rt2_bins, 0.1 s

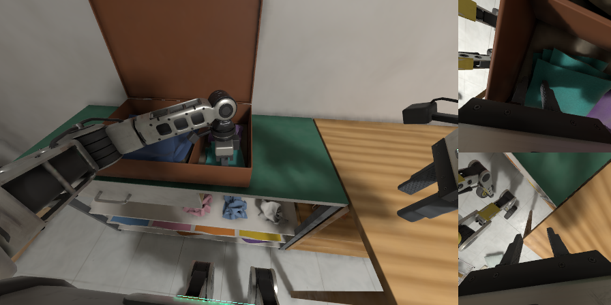R 262 -294 199, 1 0 -100, 85 -53 1, 50. L 423 49 43, -14 -3 -99, 98 16 -15, 26. Base. Head 5 48. Camera 118 7 451, 67 6 -74, 9 -100 0

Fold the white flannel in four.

0 128 128 128 128 128 128 140 127 128 128 128 129 128 194 128 128 128 128 128
